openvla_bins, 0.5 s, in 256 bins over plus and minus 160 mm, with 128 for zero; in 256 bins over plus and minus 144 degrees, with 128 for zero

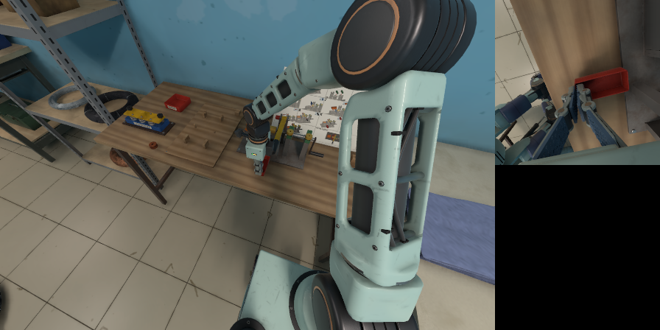R 47 21 740, 6 61 79, 34 -76 56, 2. Base. Camera 641, 0 -60 -80

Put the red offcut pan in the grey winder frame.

133 112 140 128 128 127 0 128 128 128
